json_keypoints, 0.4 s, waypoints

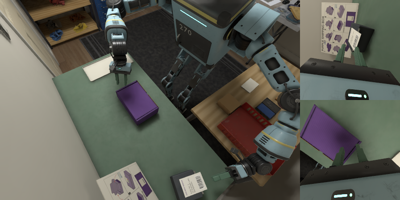R 566 -89 162, 25 23 -94, 69 -72 0, 35. L 537 593 115, 88 -40 -26, -24 10 -97, 28. Base. Camera 789 378 857, -35 -34 -87, -75 66 4
{"right": {"points": [536.2, -117.4, 274.8, 546.6, -69.4, 161.9, 584.9, -109.1, 162.0]}, "left": {"points": [431.1, 640.6, 146.1, 531.1, 595.3, 92.0, 542.5, 590.4, 138.4]}, "base": [0.0, 0.0, 0.000]}

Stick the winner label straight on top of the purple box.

{"right": {"points": [536.5, -117.2, 275.0, 546.9, -69.2, 162.1, 585.3, -109.0, 162.3]}, "left": {"points": [453.6, 630.6, 111.6, 553.7, 585.6, 57.7, 565.1, 580.8, 104.0]}, "base": [0.1, -0.1, 0.000]}
